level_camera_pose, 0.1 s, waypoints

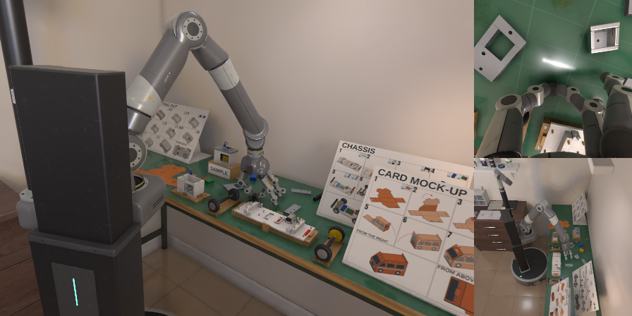R 107 511 1059, 9 99 14, 93 -3 -37, 8, tips 0 -17 175, 30 96 176, 0 14 177, -30 95 176. Base. Camera 539, 2 33 95, 100 -7 0
R527628515509599514593497463008t500500500i500500500m500500500r500500500 B500500500

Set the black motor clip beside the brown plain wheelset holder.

R527628515509599514593497462013t500497500i500501500m500503500r500500499
